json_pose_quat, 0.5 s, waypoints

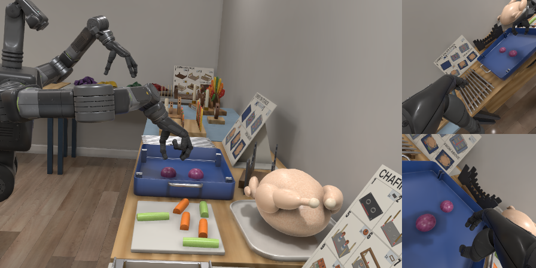R 524 -231 968, 1 0 -100, 100 -8 1, 42, tips 15 18 124, 24 75 125, 6 75 126, -10 40 66, -21 39 59. L 421 291 1183, 0 0 -100, -91 42 0, 96, tips 15 12 123, 21 -106 124, 4 -106 125, -13 -107 122, -28 -104 102. Base. Camera 113 -1554 1349, 35 91 -21, 94 -34 8
{"right": {"position": [0.524, -0.231, 0.968], "rotation": [0.004, 0.736, 0.677, 0.003], "gripper": 0.042, "thumb": [0.015, 0.018, 0.124], "index": [0.024, 0.075, 0.125], "middle": [0.006, 0.075, 0.126], "ring": [-0.010, 0.040, 0.066], "little": [-0.021, 0.039, 0.059]}, "left": {"position": [0.421, 0.291, 1.183], "rotation": [0.000, -0.539, 0.842, -0.001], "gripper": 0.096, "thumb": [0.015, 0.012, 0.123], "index": [0.021, -0.106, 0.124], "middle": [0.004, -0.106, 0.125], "ring": [-0.013, -0.107, 0.122], "little": [-0.028, -0.104, 0.102]}, "base": [0.000, 0.000, 0.000]}

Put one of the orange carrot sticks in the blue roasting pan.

{"right": {"position": [0.504, -0.355, 0.968], "rotation": [0.003, 0.825, 0.566, 0.001], "gripper": 0.035, "thumb": [0.015, 0.020, 0.125], "index": [0.024, 0.074, 0.126], "middle": [0.006, 0.075, 0.125], "ring": [-0.010, 0.040, 0.067], "little": [-0.021, 0.039, 0.060]}, "left": {"rotation": [0.001, -0.540, 0.842, 0.000]}}
